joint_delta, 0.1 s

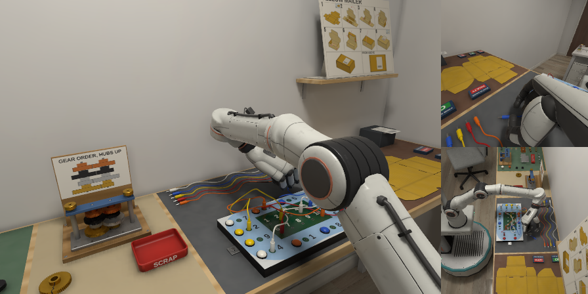R joints 4 43 54 -89 125 115, 703 -257 36, 27 -49 -83, -88 -47 -1, 8, tips 24 46 154, 25 88 157, 9 62 105, -14 57 94, -30 55 85. Torso joints 296. Base. Camera 90 313 419, 84 -44 -31, -48 -88 -3

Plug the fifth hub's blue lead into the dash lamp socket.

R512523473499498493500t500500501i500500500m500500500r500500499l500500500 B500500500
